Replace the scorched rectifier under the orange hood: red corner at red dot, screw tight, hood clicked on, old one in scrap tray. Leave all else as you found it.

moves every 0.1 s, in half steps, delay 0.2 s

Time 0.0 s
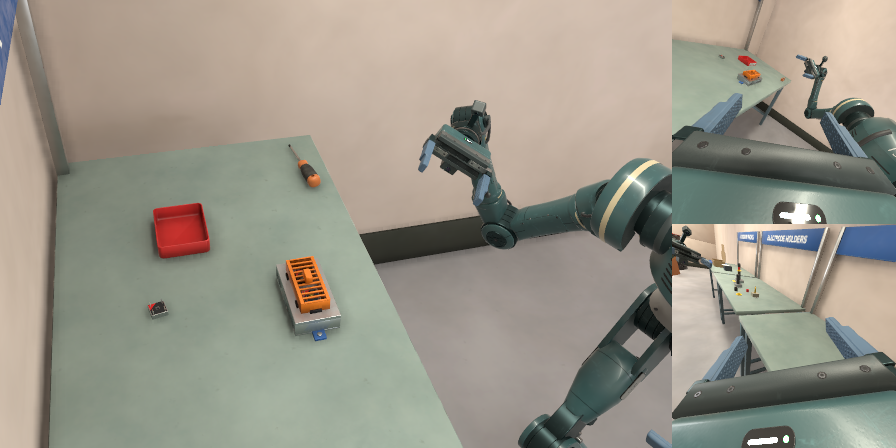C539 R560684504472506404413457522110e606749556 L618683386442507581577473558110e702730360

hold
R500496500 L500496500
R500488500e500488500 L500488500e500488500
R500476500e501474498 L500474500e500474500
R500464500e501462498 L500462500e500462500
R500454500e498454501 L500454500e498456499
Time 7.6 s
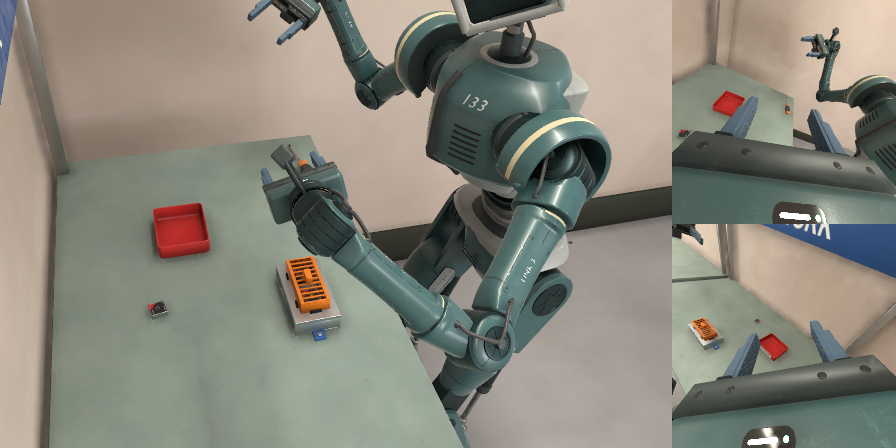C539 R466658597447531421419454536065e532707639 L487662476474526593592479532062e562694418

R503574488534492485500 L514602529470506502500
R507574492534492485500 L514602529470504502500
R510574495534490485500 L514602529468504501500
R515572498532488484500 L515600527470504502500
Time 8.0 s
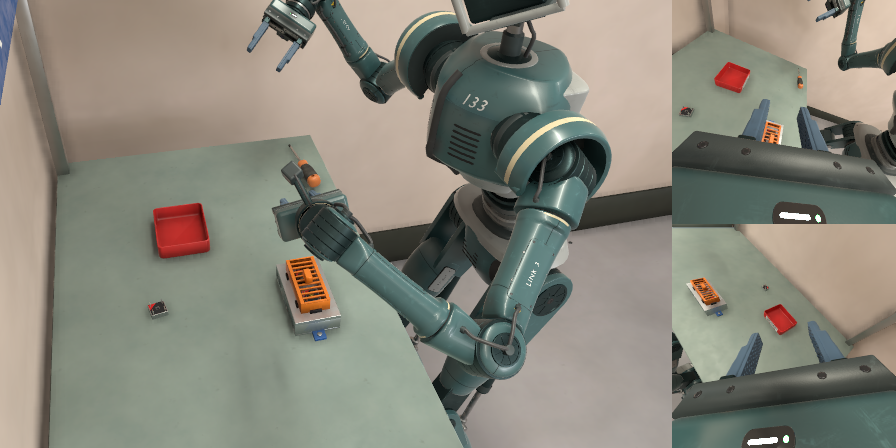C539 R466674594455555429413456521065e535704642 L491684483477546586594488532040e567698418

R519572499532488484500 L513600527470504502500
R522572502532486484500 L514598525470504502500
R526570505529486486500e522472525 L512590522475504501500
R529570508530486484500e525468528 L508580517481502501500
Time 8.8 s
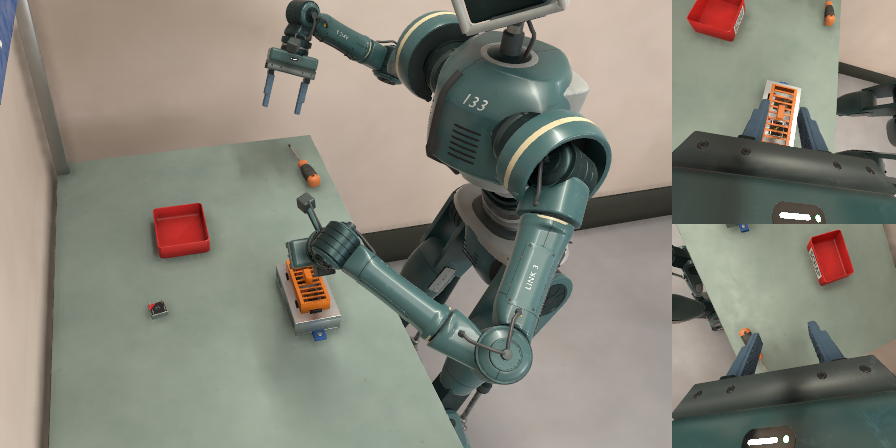C539 R477705596485589456404476484065e542695651 L495720491479570568596500529040e571704421

R544566519526480482500 L500502500
R544566519524482482500
R537566517519484485500
R528562512515488490500
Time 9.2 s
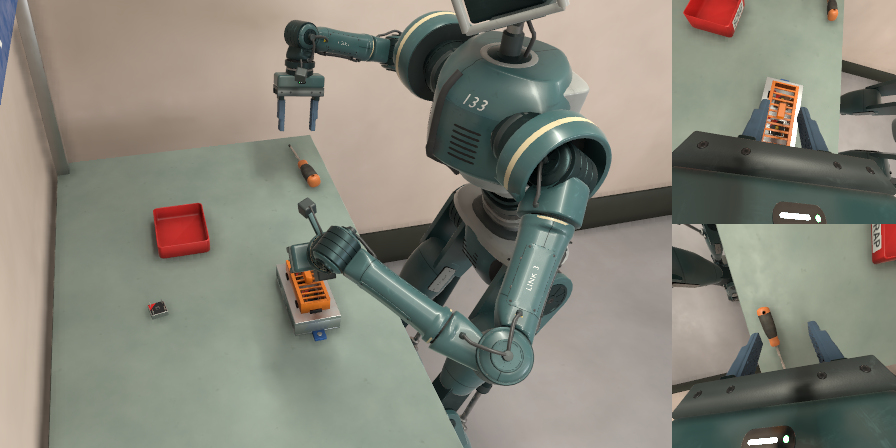C539 R486720600502596473406493467065e545690654 L495721491479571568596500530040e571704421

R517554507510494495500
R507544504
R501528502
R500514500500500500500
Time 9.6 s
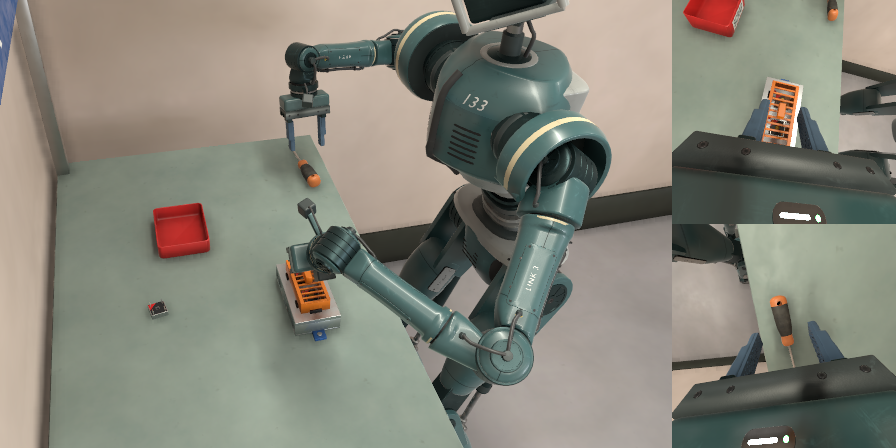C539 R490732602508598481408500462065e547689654 L495721491479571568596500530040e571704421

R500506500
hold
R500500500
hold
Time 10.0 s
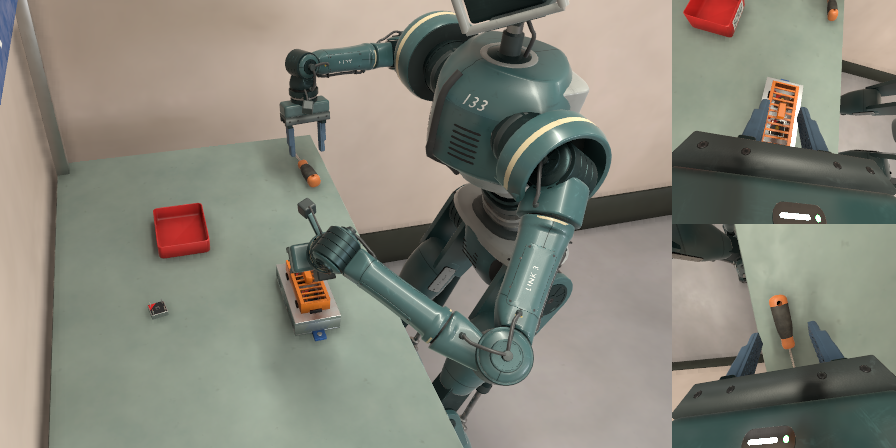C539 R490734602508598481408500462065e548690654 L495721491479571568596500530040e571704421

hold
R500510500 L501508504
R502524499 L499518510
R504540499 L497532516
R506548502 L494542521500502500500
R504550501 L494546519e500524521
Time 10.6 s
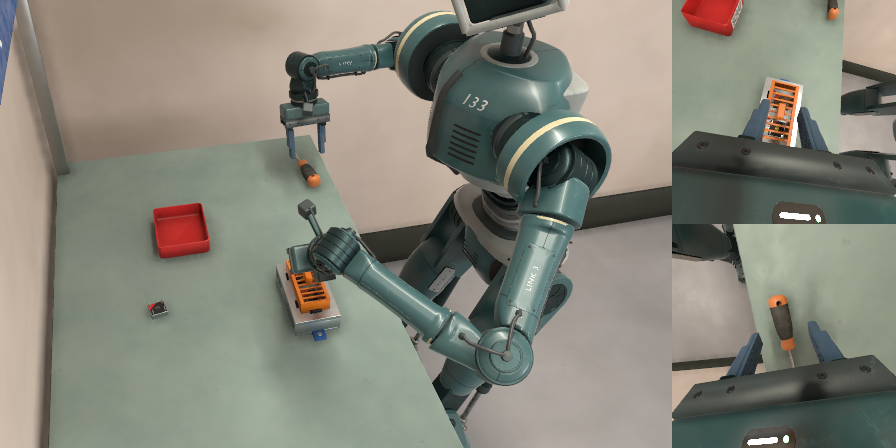C539 R491737602508598481408500462065e549691654 L495724493479571568596500529040e571706422

R502544501 L496542513
R500536500 L500534506
R500532500 L499524502
R500522500 L500514500
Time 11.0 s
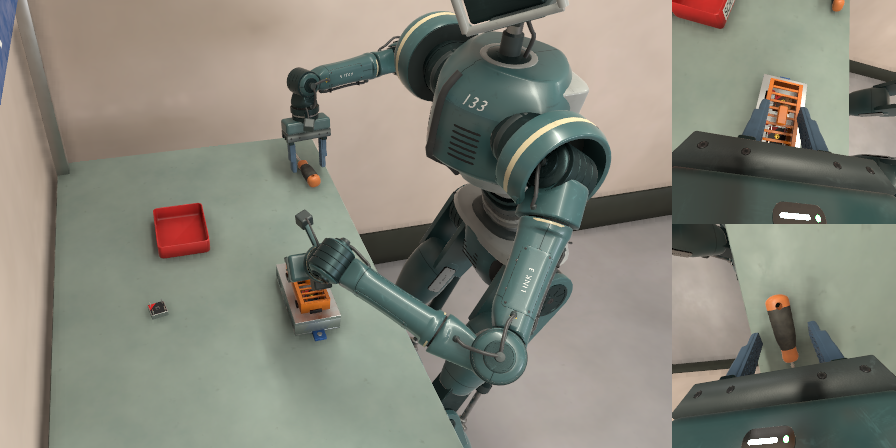C539 R491747602508598481408500462065e550693653 L494733496480571568596500528040e572710426

R500512500 L500506500
hold
R500502500
hold
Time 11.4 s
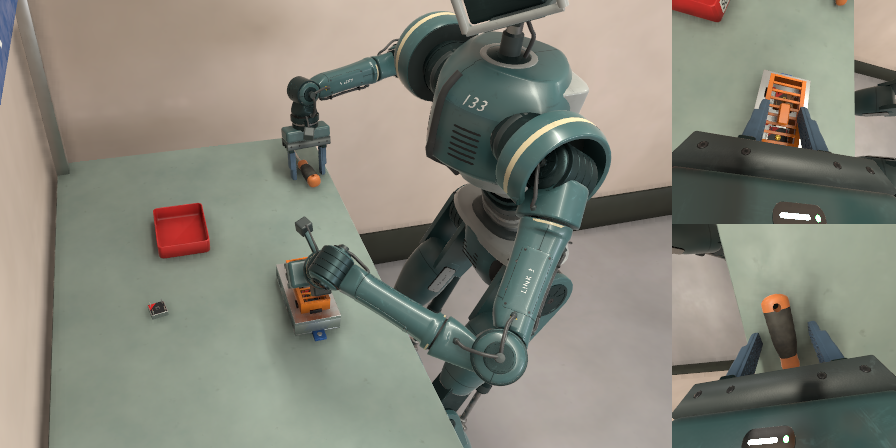C539 R491752602508598481408500462065e550693653 L494736497480571568596500529040e572711426

L500500500
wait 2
R500500500500500500460 L500500500500500500460
R500500500500500500460
R500500500500500500460
R500500500500500500460
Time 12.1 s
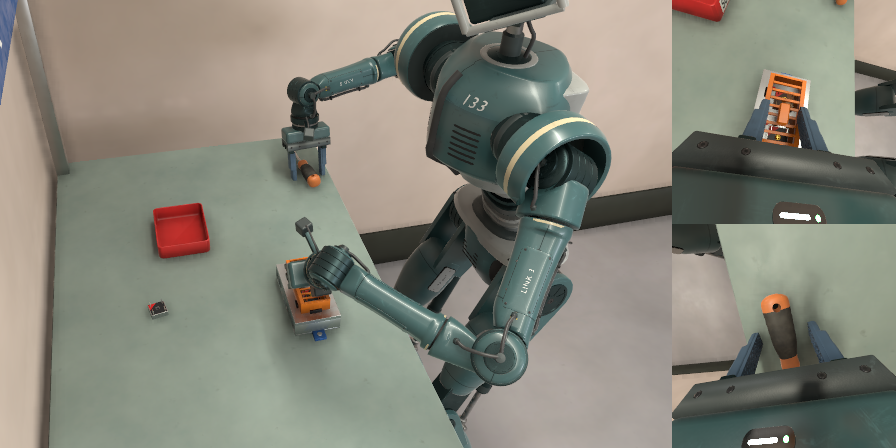C539 R491752602508598481408500462051e550694653 L494736496480571568596500529026e572711426

R500500500500500500460
R500500500500500500463
hold
hold
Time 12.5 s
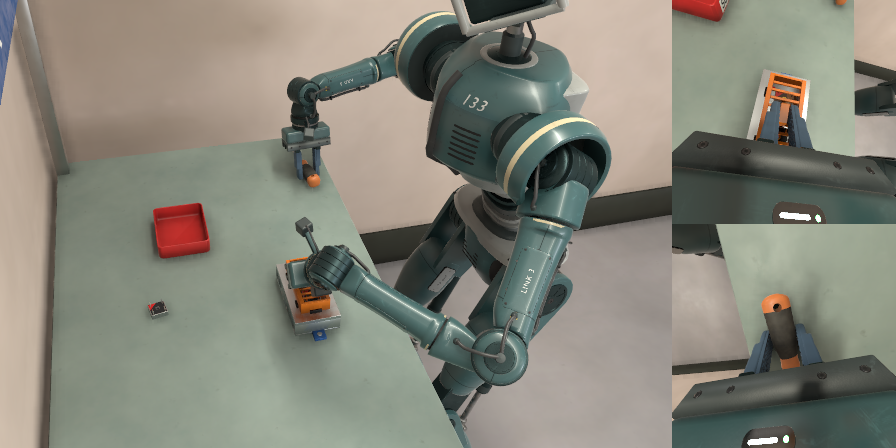C539 R491752602508598481408500462033e550694653 L494736497480571568596500529013e572711426

R500496500 L498496499
R500488500 L498490499
R500472500 L500476500
R500456500 L500458500
R500442500 L503456497
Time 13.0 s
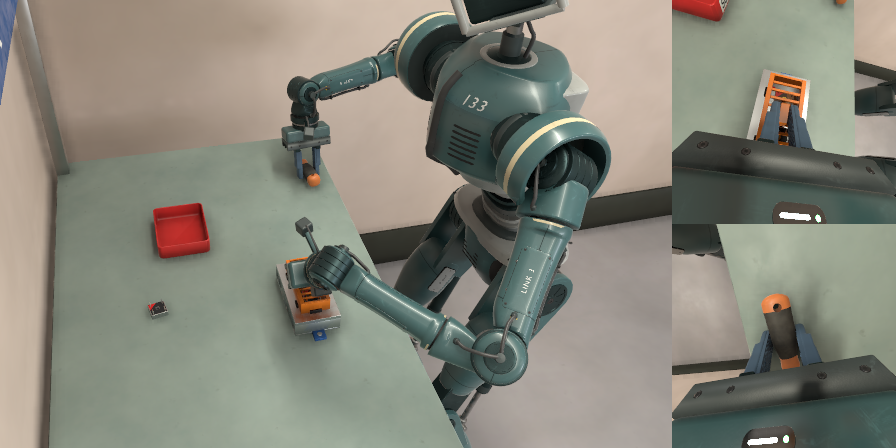C539 R491750602508598481408500462033e550693653 L494735497480570568596500529013e572710426

R498434499 L504458495
R498432491499500498500 L512464481
R496434476495502496500 L528474462
R492442454487502496500 L544484442
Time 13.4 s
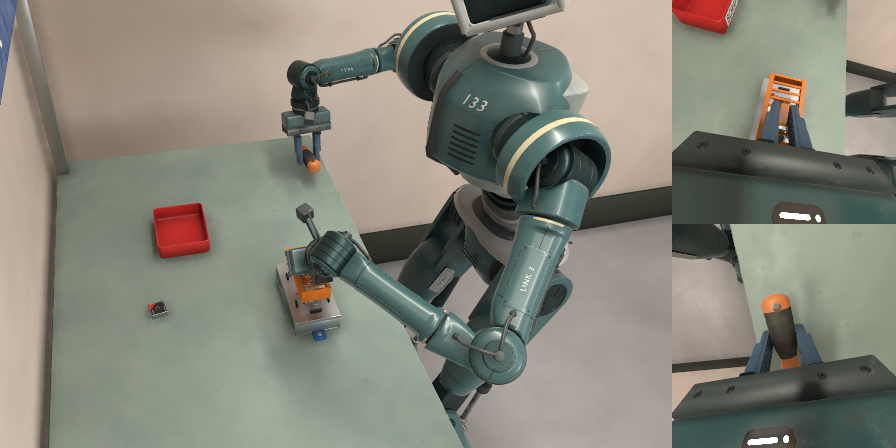C539 R491737602508598481408500462033e548690654 L495725496480571568596500529013e571707423

R489450430481504494500 L555494424500502500500
R486456413475506493500 L559500417
R483458399472508490500e438486491 L560500415
R483460393468508489500e438494484 L561500418
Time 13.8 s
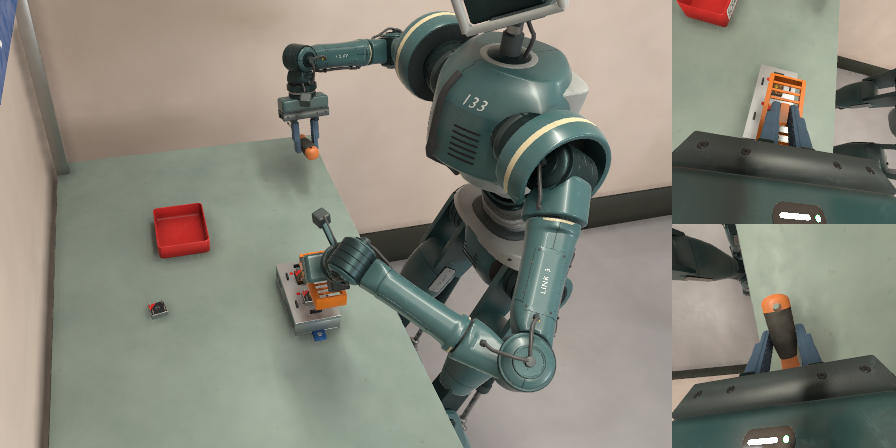C539 R489724588512594468407500464033e538686654 L507723480480571568596500528013e586701414

R481460393467508491500e441510475 L559502419
R481460393467508491500e447534462 L549510431
R480460390467508492500 L535522452
R480460390467508492500 L520536473
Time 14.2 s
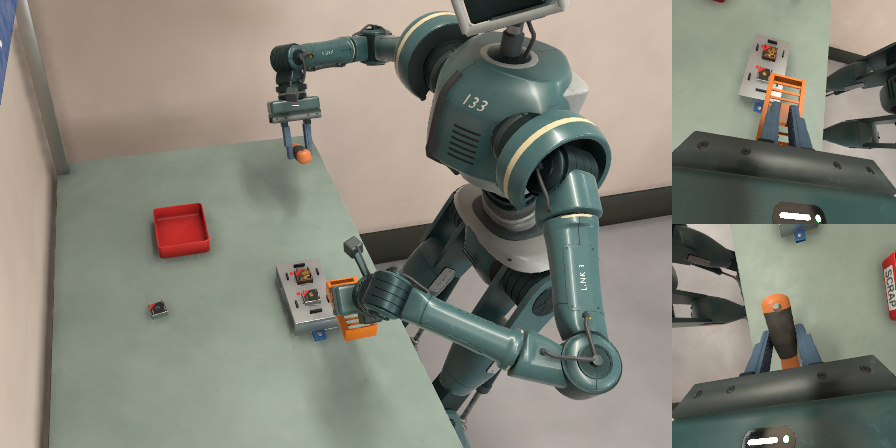C539 R487717568517585450405500469033e525688649 L518723464480570568596500529013e603691408

R480460390467508492500 L508546488
R480458390469508493500 L501550496
R479458392469508493500 L500552500
R480458394467508492500 L500552500
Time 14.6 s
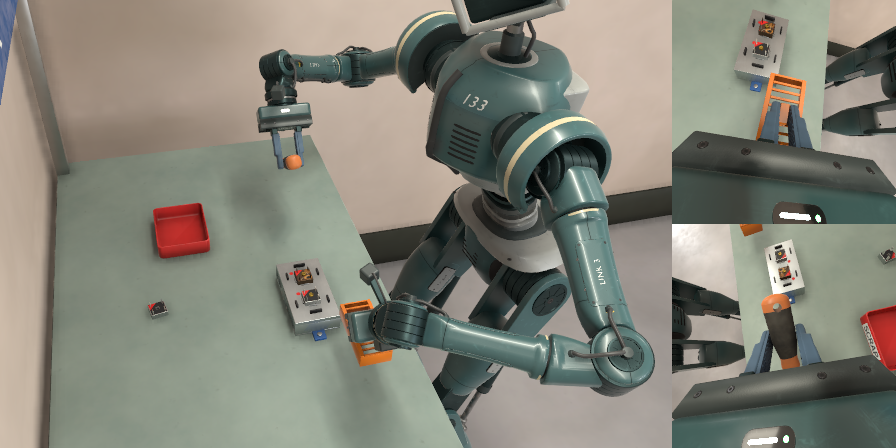C539 R483707542519568429403500475033e515700635 L522732459480570568596500528013e607691408

R481458393466508494500 L500550500
R479458394468508495500 L500540500
R479458394468508495500e481538415 L500528500
R480460403470508496500e486534419 L500516500
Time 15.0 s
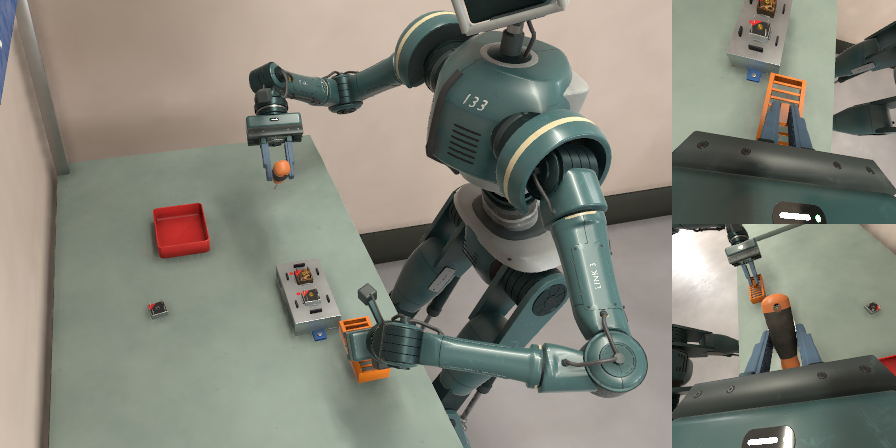C539 R479698522518550416402500479033e509708619 L522742459480570568596500528013e607695411

R485466416474508497500 L500506500
R489476438480506496500 L500502500500500500523
R492484462488504499500
R495492482494502500500
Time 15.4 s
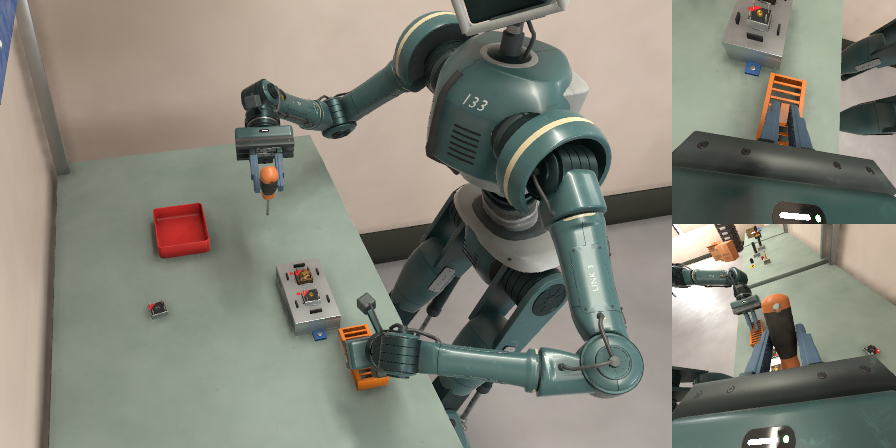C539 R476690502515532406401500484033e506713604 L522745459480570568596500528013e607696411

R498498493
hold
hold
L500494500
